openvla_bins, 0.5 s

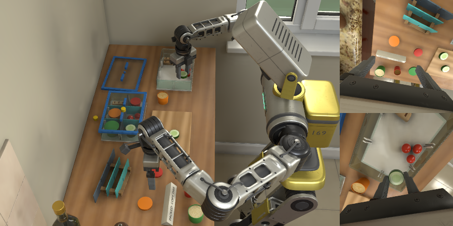R 59 -175 1883, 2 69 72, 78 -46 43, 40. L -52 191 1391, 2 69 72, 7 -72 69, 110. Base. Camera 1305, -2 -69 -72

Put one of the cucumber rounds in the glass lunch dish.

129 152 153 128 128 128 89 128 128 128 128 128 128 255 128 128 128
